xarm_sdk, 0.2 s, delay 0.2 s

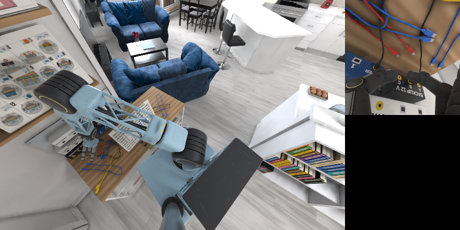R 669 457 937, 23 29 -93, -73 68 3, 17, tips 0 -22 157, 30 125 157, 0 19 160, -30 126 156. Base. Camera -8 160 1899, 41 -35 -84, -65 -76 0
arm.set_servo_cartesian([669.3, 457.1, 936.6, 178.2, 21.7, -133.4])
arm.set_gripper_position(95)
arm.move_thumb(0.0, -21.7, 157.5)
arm.move_index(30.3, 125.2, 156.6)
arm.move_middle(0.0, 18.5, 159.9)
arm.move_ring(-30.3, 125.5, 156.2)
base.move(0.0, 0.0, 0.0)

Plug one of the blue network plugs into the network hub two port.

arm.set_servo_cartesian([633.6, 473.6, 922.7, 176.9, 22.7, -97.1])
arm.move_thumb(0.0, -21.2, 157.6)
arm.move_index(30.3, 124.7, 157.0)
arm.move_middle(0.0, 18.7, 159.8)
arm.move_ring(-30.3, 125.5, 156.3)
